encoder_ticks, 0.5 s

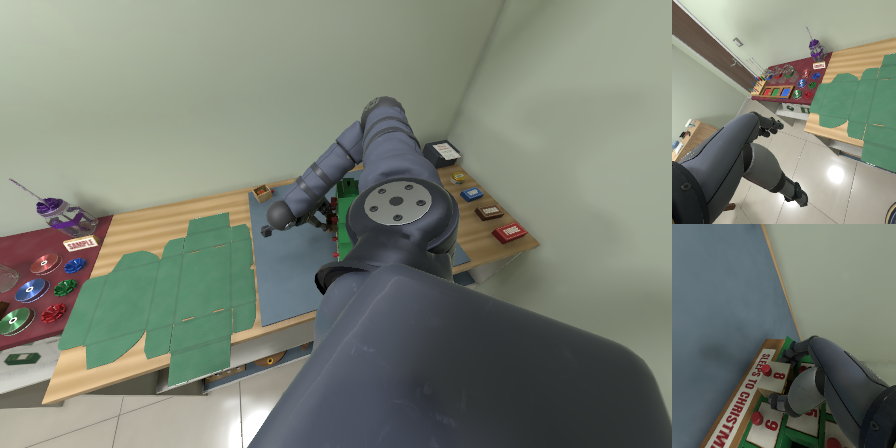R joints 72 73 -114 119 44 -107 106, 286 -479 109, -57 -29 -77, 47 -88 -1, 46, tips 15 16 124, 24 77 125, 6 77 125, -10 43 56, -22 42 51. L joints 112 56 -90 130 75 -85 75, 460 180 397, 0 0 -100, -100 0 0, 96, tips 15 12 123, 21 -106 124, 4 -106 125, -13 -107 122, -28 -104 102. Torso joints 821. Base. Head -66 52. Camera 80 -69 685, 24 -56 -79, -92 -40 0
2870,2883,756,3404,2552,828,3250,46,15,16,124,24,77,125,6,77,125,-10,43,56,-22,42,51,3319,2685,1019,3526,2902,1075,2897,96,15,12,123,21,-106,124,4,-106,125,-13,-107,122,-28,-104,102,821,0,0,2048,1292,2644

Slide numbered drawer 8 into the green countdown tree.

2870,2882,756,3404,2552,827,3249,60,15,9,124,24,83,125,6,84,125,-10,41,61,-21,41,54,3319,2685,1019,3526,2901,1075,2897,96,15,12,123,21,-106,124,4,-106,125,-13,-107,122,-28,-104,102,821,0,0,2048,1292,2644
